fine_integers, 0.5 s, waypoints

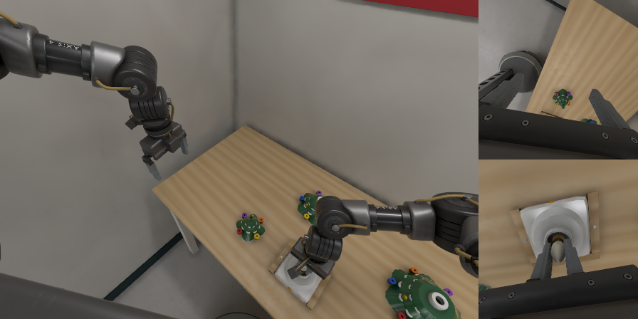R 363 -154 79, 0 0 -100, 50 87 0, 20. L 501 300 338, 0 0 -100, 94 -34 0, 110. Base. Camera 128 15 814, 66 13 -74, 19 -98 0
36251,-15390,7908,-8136,-30334,69,1999,50094,29974,33807,25721,18000,-18,11000,0,0,0

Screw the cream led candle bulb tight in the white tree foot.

36235,-15380,7869,-23705,-20658,12,1830,50110,29988,33757,25723,18001,-22,11000,3,0,-2
